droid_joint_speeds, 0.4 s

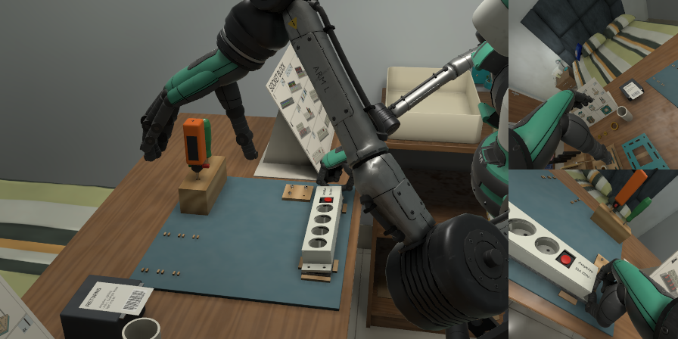R joints 80 98 -109 125 37 -34 55, 379 -373 36, 0 0 -100, 100 0 0, 0, tips 18 35 106, 19 54 108, 6 44 67, -10 41 59, -21 41 54. L joints 93 56 -43 98 72 -105 31, 496 299 462, 0 -1 -100, -100 0 0, 96, tips 15 12 123, 21 -106 124, 4 -106 125, -13 -107 122, -28 -104 102. Torso joints 299. Base. Camera 287 948 775, 20 -87 -45, -98 -20 -3

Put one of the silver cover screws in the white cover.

[0.00, -0.01, 0.01, -0.01, 0.02, 0.00, -0.01, 1.00, 0.000, 0.000, 0.000, 0.000, 0.000, 0.000, 0.000, 0.000, 0.000, 0.000, 0.000, 0.000, 0.000, 0.000, 0.000, 0.00, 0.00, 0.00, 0.00, 0.00, 0.00, 0.00, 0.00, 0.000, 0.000, 0.000, 0.000, 0.000, 0.000, 0.000, 0.000, 0.000, 0.000, 0.000, 0.000, 0.000, 0.000, 0.000, 0.000, 0.000, 0.000, 0.000]
